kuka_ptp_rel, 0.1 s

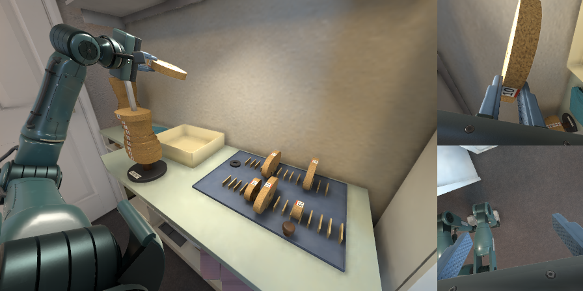R joints 0 106 30 121 -60 106 -141, 300 -358 222, 0 0 -100, 0 -100 0, 110. L joints 149 101 -90 106 65 -71 -93, 379 604 441, 92 36 -14, -24 27 -93, 21. Torso joints 249. Base. Head 42 26. Camera 97 62 429, 67 60 -44, 67 -74 0

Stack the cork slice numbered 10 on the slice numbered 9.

L: PTP_REL {A1 0.39, A2 1.43, A3 1.67, A4 -0.44, A5 -1.15, A6 -0.06, A7 1.59}
L: GRIP(16.3)
